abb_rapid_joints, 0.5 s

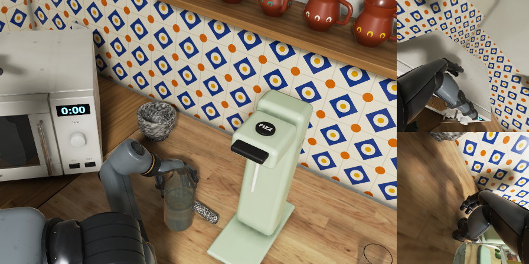R joints 9 13 -6 94 -33 -96 46, 505 -409 931, -28 -32 -91, 62 -78 8, 56, tips 17 10 124, 27 83 125, 6 83 125, -16 83 121. L joints 52 49 -20 107 -126 68 -71, 616 22 1305, 32 -86 -40, -86 -44 26, 96, tips 17 13 122, 29 -106 124, 6 -107 125, -18 -107 121. Torso joints 756. Camera -291 -247 1831, 74 -20 -64, -20 -98 6
T_ROB_R: MoveAbsJ [8.9,13.1,-6.0,94.0,-33.4,-95.9,45.9], vmax, fine, tool0;
T_ROB_R: g_MoveTo 56.2;
T_ROB_R: Set_thumb [16.9,10.2,123.8];
T_ROB_R: Set_index [26.8,82.9,125.0];
T_ROB_R: Set_middle [5.6,83.1,124.7];
T_ROB_R: Set_ring [-15.8,83.0,121.2];
T_ROB_L: MoveAbsJ [51.7,48.7,-20.5,107.5,-125.8,68.3,-71.1], vmax, fine, tool0;
T_ROB_L: g_MoveTo 96.0;
T_ROB_L: Set_thumb [16.8,12.6,122.0];
T_ROB_L: Set_index [29.1,-105.9,123.5];
T_ROB_L: Set_middle [5.6,-106.9,124.6];
T_ROB_L: Set_ring [-18.0,-107.0,121.0];
Set_torso [755.7];

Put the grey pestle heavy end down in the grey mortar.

T_ROB_R: MoveAbsJ [9.4,14.0,-7.3,92.4,-35.0,-98.2,44.1], vmax, fine, tool0;
T_ROB_R: Set_thumb [17.0,10.0,123.6];
T_ROB_R: Set_index [26.7,83.1,125.0];
T_ROB_R: Set_middle [5.6,83.4,124.7];
T_ROB_R: Set_ring [-16.1,82.9,121.2];
